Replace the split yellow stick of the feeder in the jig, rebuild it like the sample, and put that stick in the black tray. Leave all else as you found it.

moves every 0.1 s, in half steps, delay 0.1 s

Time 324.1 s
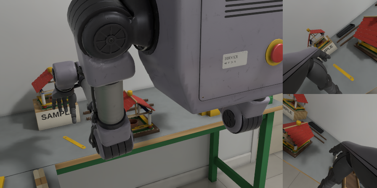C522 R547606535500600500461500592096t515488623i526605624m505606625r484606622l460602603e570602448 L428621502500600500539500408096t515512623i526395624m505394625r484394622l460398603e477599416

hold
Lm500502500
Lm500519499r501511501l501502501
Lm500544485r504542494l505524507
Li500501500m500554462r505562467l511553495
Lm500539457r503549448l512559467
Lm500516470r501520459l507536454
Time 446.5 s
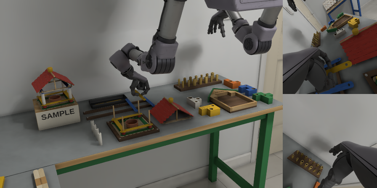C522 R597580653500600500461500592096t515488623i526605624m505606625r484606622l460602603e620576566 L491640589496600499418496444005t516469608i522444610m505455564r488458558l472460552e514576516

L511464407500500496500
L511472404500498496500
L510478402
L512484398501498497500
L511490404
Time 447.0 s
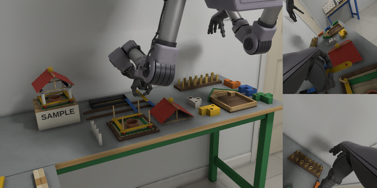C522 R597580653500600500461500592096t515488623i526605624m505606625r484606622l460602603e620576566 L494631564498600500418498443005t516469608i522444610m505455564r488458558l472460552e511577486

L509498415501498497500
L507508435
L505516459501500497500
L504516483
L500508496499500498500
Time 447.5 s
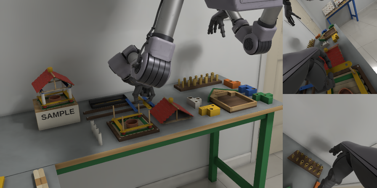C522 R597580653500600500461500592096t515488623i526605624m505606625r484606622l460602603e620576566 L497633547500600500419500442005t516469608i522444610m505455564r488458558l472460552e505568463

hold
hold
hold
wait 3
L500506500
L501512502498502501500
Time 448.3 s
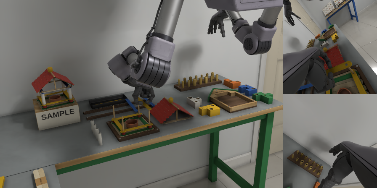C522 R597580653500600500461500592096t515488623i526605624m505606625r484606622l460602603e620576566 L496633546500600500419500442005t516469608i522444610m505455564r488458558l472460552e505568463

L501518502
L500522500
L501516497
hold
L500500500
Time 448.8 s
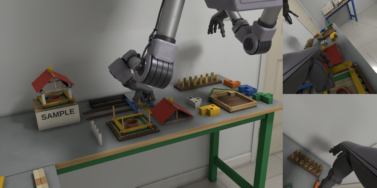C522 R597580653500600500461500592096t515488623i526605624m505606625r484606622l460602603e620576566 L497637547500600499418499442005t516469608i522444610m505455564r488458558l472460552e508570465

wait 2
L498518501
L498538501
L501556502
L500560500
L500548500500500500500
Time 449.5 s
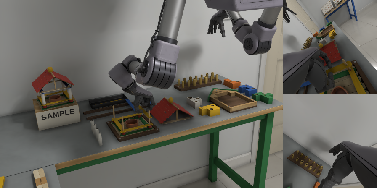C522 R597580653500600500461500592096t515488623i526605624m505606625r484606622l460602603e620576566 L497645547500600499418500442005t516469608i522444610m505455564r488458558l472460552e510572468

L500530500
L500512500
L500504500
hold
hold
Lt500496499i500503499
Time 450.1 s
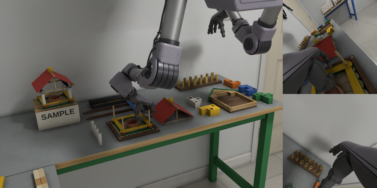C522 R597580653500600500461500592096t515488623i526605624m505606625r484606622l460602603e620576566 L497652547500600499418500442005t516469608i522444610m505455564r488458558l472460552e513574472

Lt500499500i500501500
Lt500501500i500499500
hold
Lt500502500i500499500
Lt500503500i500495500m500501503r500501502l500501502
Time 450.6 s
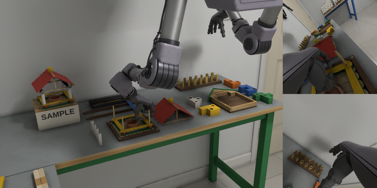C522 R597580653500600500461500592096t515488623i526605624m505606625r484606622l460602603e620576566 L497652547500600499418500442006t515470608i522443610m505455564r488458558l472460552e513574472

Lt500505500i501491500m500501505r500501505l500501504
Lt500507500i501489500m500500506r500502506l500501505
Lt500505500m500500506r500501505l500501505
Lt500502500r500501503
L500496500t500499500m500500503r500500502
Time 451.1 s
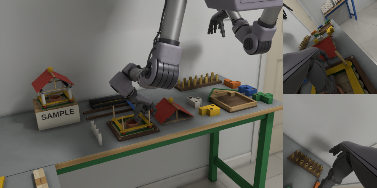C522 R597580653500600500461500592096t515488623i526605624m505606625r484606622l460602603e620576566 L497652547500600499418500442019t515478608i523431610m505456572r489460564l473462558e513574472

L500478500l500500501
L500458500m500500501
L499436498
L499424498
L492428498
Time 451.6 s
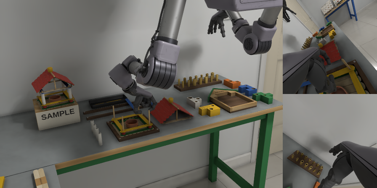C522 R598580653500600500461500592096t515488623i526605624m505606625r484606622l460602603e620576566 L496639547500600499418499442018t515476608i523431610m505456574r489460566l473462559e508571466

L482446497499502498500
L453464492499506498500
L422476487502508499500
L398486483502510499500
L390492481500512500500
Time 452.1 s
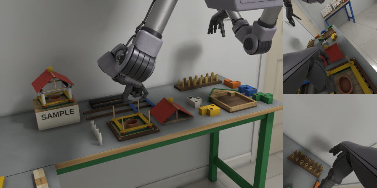C522 R597580653500600500461500592096t515488623i526605624m505606625r484606622l460602603e620576566 L484630544500600500416500446018t515476608i523431610m505456574r489460566l473462559e494563462

L390500481500512500500
L392508482500512500500
L392516482501510502500
L395524482501510502500
L402536483500510500500
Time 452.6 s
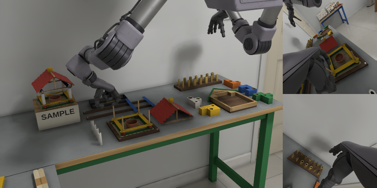C522 R597580653500600500461500592096t515488623i526605624m505606625r484606622l460602603e620576566 L452632539500600500410500456018t515476608i523431610m505456574r489460566l473462559e476555474

L417546488498510501500
L451546493
L482540497
L495526496499502503500
hold
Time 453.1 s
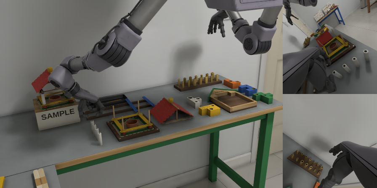C522 R597580653500600500461500592096t515488623i526605624m505606625r484606622l460602603e620576566 L440642537501600500408501460018t515476608i523431610m505456574r489460566l473462559e475558490

hold
hold
hold
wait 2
L501522502t500497500i500504500
L503542501499498498500t500496500i499505500
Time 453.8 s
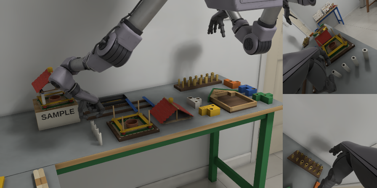C522 R597580653500600500461500592096t515488623i526605624m505606625r484606622l460602603e620576566 L439643536500600500408500461018t515476608i523431610m505456574r489460566l473462559e476559493

L505538504i499505500
L501522502500500500500t500498500i499505500
Lt500498500i499505500
L499504498t500498500i499506500
L500502500t500497500i499506500
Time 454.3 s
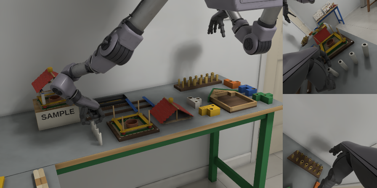C522 R597580653500600500461500592096t515488623i526605624m505606625r484606622l460602603e620576566 L440650537501600500408501460010t515472608i522439610m505456574r489460566l473462559e476560500

Lt500497500i499506500
Lt500496500i499506499
Lt500499500i500503499
Lt501499499i500502498m500500499r500500499
Lm500500497r500500498l500500498
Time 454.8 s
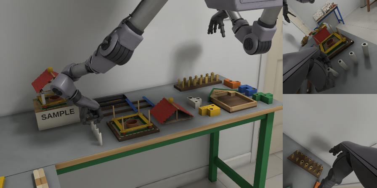C522 R597580653500600500461500592096t515488623i526605624m505606625r484606622l460602603e620576566 L440650537500600500408500460003t515469609i521446610m505456574r489460566l473462559e476560500

Lt501496499i500503499r500500497
Lt500496499m500500497l500500498
hold
hold
L500480500
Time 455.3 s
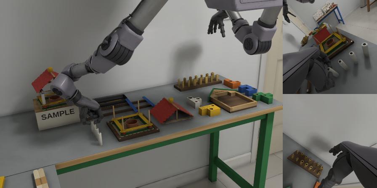C522 R597580653500600500461500592096t515488623i526605624m505606625r484606622l460602603e620576566 L440650537500600500408500460003t515469608i521446610m505456570r489460563l473462557e476560500

L501458502
L509436504
L525422513
L544420522m500500499r500499499l500499499
L561426530
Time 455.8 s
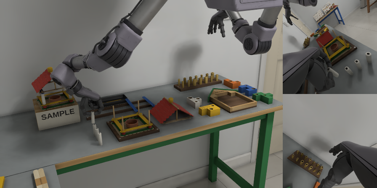C522 R597580653500600500461500592096t515488623i526605624m505606625r484606622l460602603e620576566 L442637538500600500408500460003t515468608i521446610m505456570r489460563l473462557e475557485

L574440536
L585450542
L588464544
L589474546500500500500
L593484548
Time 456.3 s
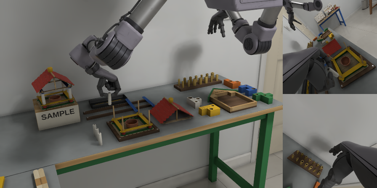C522 R597580653500600500461500592096t515488623i526605624m505606625r484606622l460602603e620576566 L462622548500600500408499461003t515468608i521446610m505456569r489459562l473461556e477556474

L595492547
L589502546
L576512540
L553518529
L527520514
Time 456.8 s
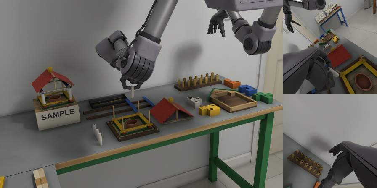C522 R598580653500600500461500592096t515488623i526605624m505606625r484606622l460602603e620576566 L488621561500600500408500461003t515468608i521446610m505456569r489459562l473461556e499572483

L509514504
L503506501
hold
hold
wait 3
L500502500500500496500
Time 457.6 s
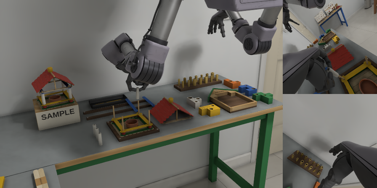C522 R597580653500600500461500592096t515488623i526605624m505606625r484606622l460602603e620576566 L490624562500600500408499461003t515468608i521446610m505456569r489459562l473461556e501573484

L499506503500500493500
L499510503
L500516500
L502532499
L500546500
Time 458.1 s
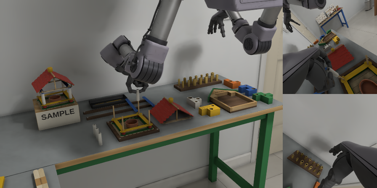C522 R597580653500600500461500592096t515488623i526605624m505606625r484606622l460602603e620576566 L490627562503600500408502461003t515468608i521446610m505456569r489459562l473461556e501573485

L500558500
L500562500
L500552500
L500532500
L500514500
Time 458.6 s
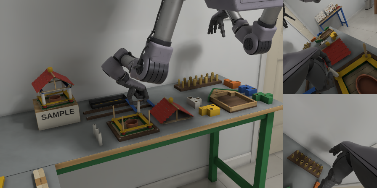C522 R598580653500600500461500592096t515488623i526605624m505606625r484606622l460602603e620576566 L490641562503600500408503461003t515468608i521446610m505456569r489459562l473461556e505576490

hold
L500500500
hold
Lt501498499
Lt500499500i500501500
Lt500501500i500499500
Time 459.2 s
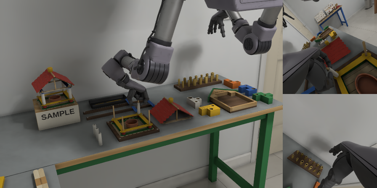C522 R597580653500600500461500592096t515488623i526605624m505606625r484606622l460602603e620576566 L490642562503600500408502461003t515469608i521446610m505456569r489459562l473461556e506576490

hold
Lt500501500i500499500
Lt500501500i500499500
Lt500504500i500497500
Lt500506500i501492499m500500502r500500501l500500501
Lt500508500i501488499m500500503r500501503l500501502
Li501490499m500500504r500501503l500501503
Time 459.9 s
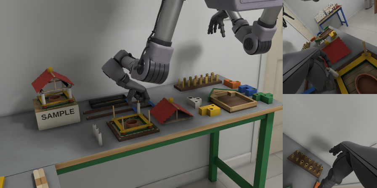C522 R597580653500600500461500592096t515488623i526605624m505606625r484606622l460602603e620576566 L490642562503600500408502461012t515475608i522439610m505456570r489459562l473461556e506576490

Lt501502500r500501503
Li500498500
L500498500t500498500m500500501r500500501l500500501
L500482500
L500464500
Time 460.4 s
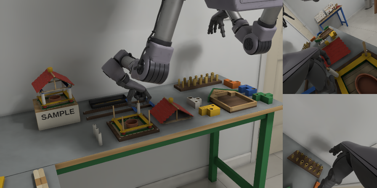C522 R597580653500600500461500592096t515488623i526605624m505606625r484606622l460602603e620576566 L490642562503600500408502461019t516477608i523431609m505456574r489460566l473462559e506576490

L499452498
L496450498
L483462487
L465478474
L444492459
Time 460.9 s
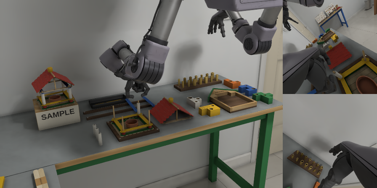C522 R598580653500600500461500592096t515488623i526605624m505606625r484606622l460602603e620576566 L488631561502600500408502461018t515477608i523431609m505456574r489460566l473462560e501574485

L430502447
L422508442501500502500
L420512439
L418516440
L418518440499500503500
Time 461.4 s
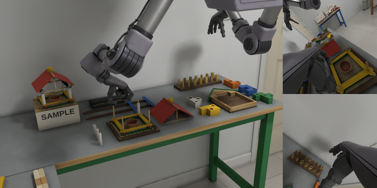C522 R597580653500600500461500592096t515488623i526605624m505606625r484606622l460602603e620576566 L468632546502600500408502461018t515477608i523431609m505456574r489460566l473462560e485563475

L422520442
L425524443
L430526447
L438528453
L459528469
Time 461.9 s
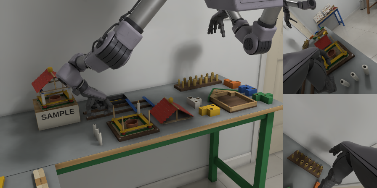C522 R597580653500600500461500592096t515488623i526605624m505606625r484606622l460602603e620576566 L448638531501600500408501461018t515477608i523431609m505456574r489460566l473462560e476555474

L481526484499502503500
L494516494
L499506498
hold
hold
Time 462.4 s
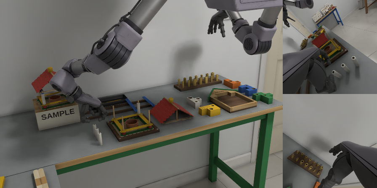C522 R597580653500600500461500592096t515488623i526605624m505606625r484606622l460602603e620576566 L443642527500600500408500461018t515477608i523431609m505456574r489460566l473462560e475556479

hold
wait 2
L500522500500498500500t500497500i500503500
L500542500t500496500i499505500
L504538502t500496500
L501522502500500500500i499505500
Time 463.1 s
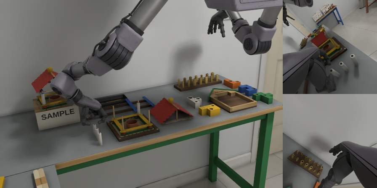C522 R597580653500600500461500592096t515488623i526605624m505606625r484606622l460602603e620576566 L444647527500600500408500461014t515474609i523434610m505456574r489460566l473462560e477558482

L500510500t500498500i499505500
Lt500498500i499505500
Lt500497500i499505500
Lt500497500i499505500
Lt500496500i499505500
